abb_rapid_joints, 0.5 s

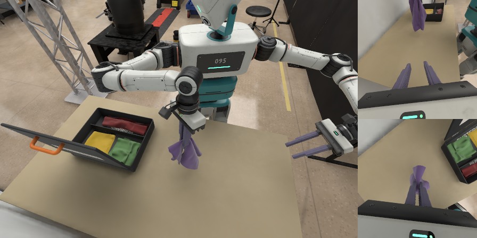R joints 106 42 -84 106 -82 103 127, 450 -192 255, 12 -6 -99, -88 -47 -8, 9. L joints 80 66 -85 80 137 -76 -84, 489 260 159, 0 -77 -63, -100 -1 0, 44. Torso joints 395. Base. Camera 746 -230 780, -61 4 -79, 10 99 -2
T_ROB_R: MoveAbsJ [106.2,42.2,-83.8,105.8,-81.5,103.0,126.6], vmax, fine, tool0;
T_ROB_R: g_MoveTo 9.0;
T_ROB_L: MoveAbsJ [80.4,65.8,-85.0,80.4,137.3,-75.9,-83.8], vmax, fine, tool0;
T_ROB_L: g_MoveTo 44.3;
Set_torso [394.9];
Set_base [0.0,0.0,0.0];

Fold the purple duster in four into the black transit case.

T_ROB_R: MoveAbsJ [112.2,26.9,-88.5,85.6,-72.5,102.5,138.6], vmax, fine, tool0;
T_ROB_R: g_MoveTo 6.4;
T_ROB_L: MoveAbsJ [76.0,65.0,-82.9,78.1,146.2,-75.1,-89.3], vmax, fine, tool0;
T_ROB_L: g_MoveTo 48.3;
